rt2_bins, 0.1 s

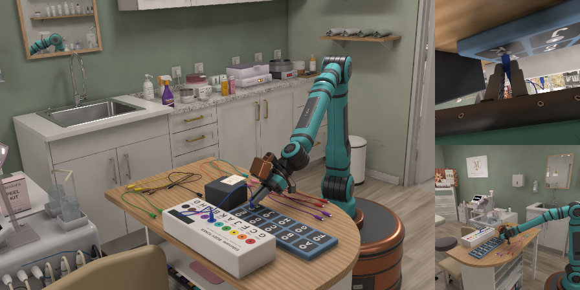R 795 99 49, 80 -22 -56, 27 96 0, 11. Base. Camera 1858 1048 740, -65 -69 -32, -71 70 -6

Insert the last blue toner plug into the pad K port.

0 128 128 128 128 128 128 255 128 128 128
